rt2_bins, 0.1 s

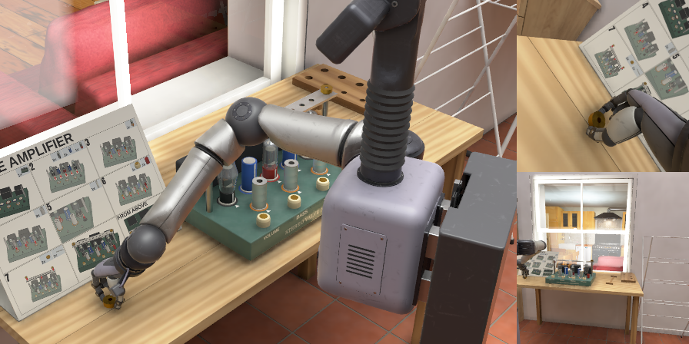R 554 13 13, 0 0 -100, 98 -18 0, 15, tips 13 19 104, 13 58 105, 6 37 56, -8 35 49. Base. Camera -170 990 1080, 33 -78 -54, -92 -40 2

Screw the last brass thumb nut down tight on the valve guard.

0 129 125 135 128 128 129 253 128 128 128 128 128 128 128 128 128 128 128 128 128 128 128
